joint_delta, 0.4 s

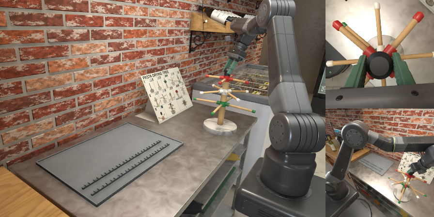R joints 51 45 44 24 95 -100, 470 -459 337, 26 32 -91, 77 -64 -1, 38. Torso joints 539. Base. Camera 18 759 577, 54 -76 -35, -81 -59 5

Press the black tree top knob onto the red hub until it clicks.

R500497505500493496520 B500500500
